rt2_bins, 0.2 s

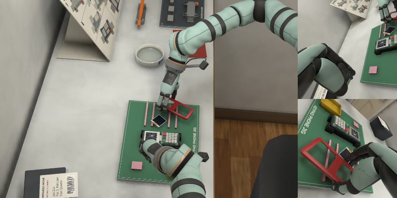R 499 -192 40, -1 0 -100, 33 94 -1, 43, tips 13 11 104, 18 66 106, 4 67 105. L 490 103 145, 16 -14 -98, -76 61 -21, 0, tips 18 -37 68, 15 -39 104, 5 -37 63. Base. Camera 343 795 1185, 14 -65 -75, -97 -23 1

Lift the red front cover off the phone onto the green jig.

0 128 128 120 128 128 128 166 128 124 129 128 130 128 128 128 129 127 129 128 128 128 128 255 128 128 128 128 128 128 128 128 128 128 128 128
